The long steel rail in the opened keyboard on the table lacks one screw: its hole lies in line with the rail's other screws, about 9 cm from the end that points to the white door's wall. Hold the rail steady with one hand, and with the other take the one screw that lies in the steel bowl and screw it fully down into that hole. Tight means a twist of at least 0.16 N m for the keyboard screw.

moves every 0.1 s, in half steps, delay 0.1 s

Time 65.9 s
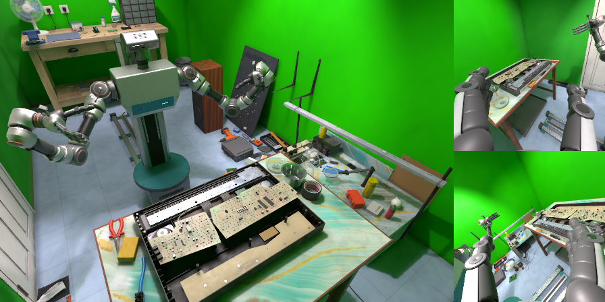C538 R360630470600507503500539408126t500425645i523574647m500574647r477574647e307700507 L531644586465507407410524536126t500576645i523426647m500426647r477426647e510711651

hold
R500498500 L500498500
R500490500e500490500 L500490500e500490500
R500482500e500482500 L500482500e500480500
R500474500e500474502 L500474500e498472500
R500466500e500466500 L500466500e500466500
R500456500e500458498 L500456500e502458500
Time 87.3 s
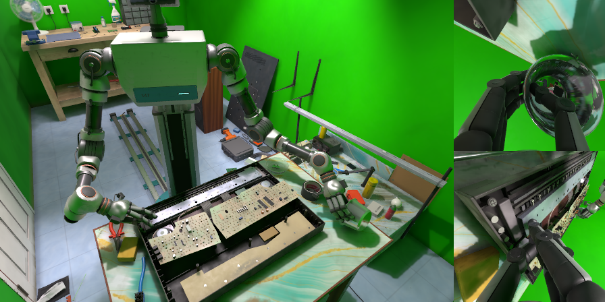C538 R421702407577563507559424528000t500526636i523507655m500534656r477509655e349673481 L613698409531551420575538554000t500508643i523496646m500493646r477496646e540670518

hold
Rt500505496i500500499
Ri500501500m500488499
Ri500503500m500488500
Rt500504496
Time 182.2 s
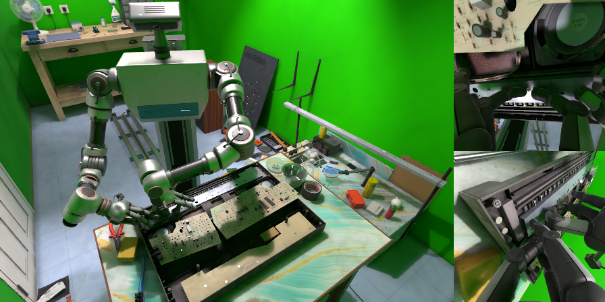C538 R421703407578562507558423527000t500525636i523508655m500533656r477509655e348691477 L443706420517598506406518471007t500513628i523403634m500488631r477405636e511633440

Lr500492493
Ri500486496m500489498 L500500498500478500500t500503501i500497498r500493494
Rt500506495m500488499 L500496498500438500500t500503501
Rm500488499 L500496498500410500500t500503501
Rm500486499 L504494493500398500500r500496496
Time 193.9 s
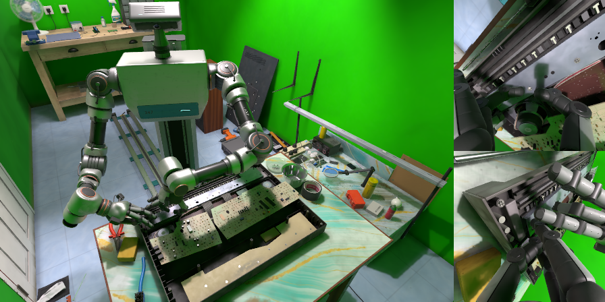C538 R421703407578562508558423527000t500526636i523510656m500534656r477509655e348691477 L443705420488599502597512481014t500516629i523397629m500485631r477398629e527647449

Ri500480493
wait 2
Ri500480493 Lt500495500m500505500
hold
Rt500506496 Lm500505500
Ri500479493 Lt500496500m500505500
Lt500497500m500505500
Lt500496500m500505500
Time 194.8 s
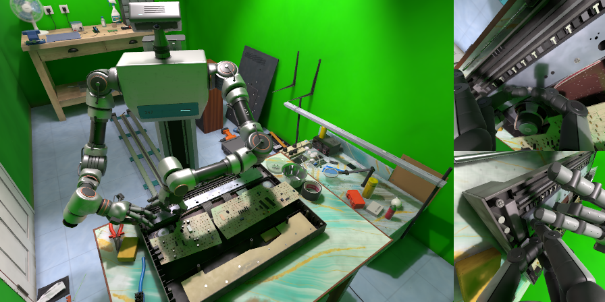C538 R421703407578562508558423527000t500526636i523510656m500534656r477509655e348691477 L443705420488599502597512481002t500511629i523397629m500491631r477398629e527647449

Rt500505495 Lt500496500m500504500
Lt500498498m500505497
Rt500505494 Lt500492493i500503502m500515489r500504504
Rt500505495i500479493 Lt500486488i500506505m500524480r500506505
Lt500484487i500506505m500526477r500506505
Ri500478493 Lt500483487i500506505m500527477r500506505
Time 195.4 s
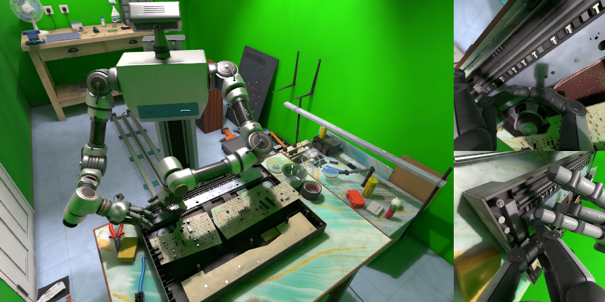C538 R421703407578562508558423527000t500526635i523510656m500534656r477509655e348691477 L443705420488599502597512481000t500510629i523401632m500492631r477402633e527647449

Li500506505r500506505
Ri500478492 Li500507505r500507505
Ri500479493 Li500507505
hold
Ri500478492 Li500505503r500504503
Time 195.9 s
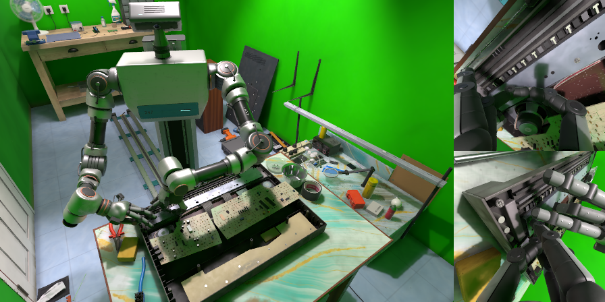C538 R421703407578562508558423527000t500526636i523510656m500534656r477509655e348691477 L443705420488599502597512481000t500510629i523410639m500492631r477410639e527647449

Rt500506496 Li500503502r500505503
Ri500478492
Li500502501r500501500
Li500501500r500501500
Rt500505495 Lr500502501
Li500502501r500504502
L500502498500520500500i500504502r500504502
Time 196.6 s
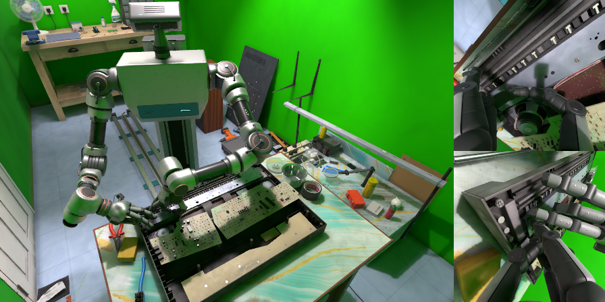C538 R421703407578562508558423527000t500526636i523509656m500534656r477509655e348691477 L443705420488599502597512481000t500510629i523415642m500492631r477416643e527647449

Rt500505494m500488500 L500502498500554500500
Ri500478492 L500502498500578500500
Rt500505495 L500502498500586500500i500502501r500502501
Rt500506495m500488499 L501502496500588500500
L501502496500588500500
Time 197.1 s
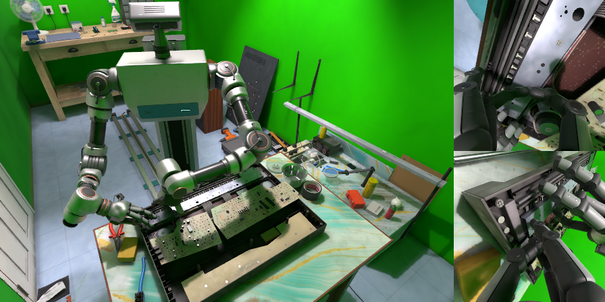C538 R421703407578562508558423527000t500525636i523509656m500534656r477509655e348691477 L443705420491599508570512430000t500510629i523419644m500493631r477420644e525643446

L499502496500588500500
Rt500507494 L499502498500588500500
Rt500505496 L499502498500588500500
L499502498500588500500
Rt500506495m500488499 L499502498500586500500
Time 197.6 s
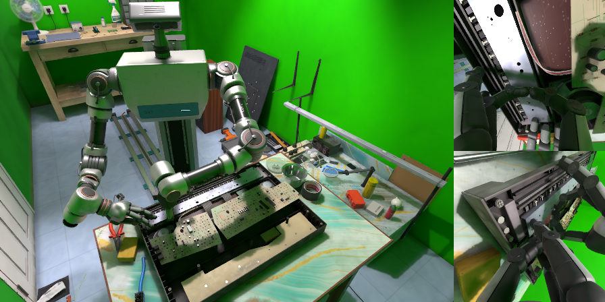C538 R421703407578562508558423527000t500526636i523509655m500534656r477509655e348691477 L443705420499599512503512401000t500510629i523420644m500493631r477421645e520639444

Rt500506495 L499502498500586500500
L499502498500588500500
Rt500506496m500488498 L499502498500588500500
L499502498500588500500
Rt500506495 L499502498500588500500
